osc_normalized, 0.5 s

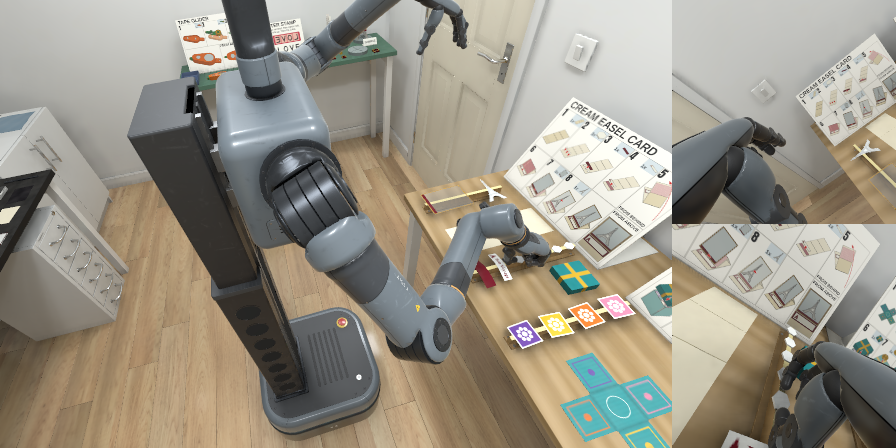R 605 -153 27, 3 0 -100, 98 -19 3, 11, tips 17 27 108, 26 65 109, 6 44 75, -13 41 67. L 534 286 447, 0 0 -100, -100 0 0, 96, tips 17 13 122, 29 -106 123, 6 -107 125, -18 -107 121. Base. Camera 38 -568 778, 13 68 -72, 96 -26 -8

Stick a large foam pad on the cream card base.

[0.000, 0.000, 0.000, 0.000, 0.000, 0.000, 0.84, -0.001, -0.009, -0.004, -0.006, -0.020, -0.001, 0.000, 0.000, -0.007, 0.000, 0.000, -0.006, 0.000, 0.000, 0.000, 0.000, 0.000, 0.000, -1.00, 0.000, 0.000, 0.000, 0.000, 0.000, 0.000, 0.000, 0.000, 0.000, 0.000, 0.000, 0.000, 0.000, 0.000, 0.000]
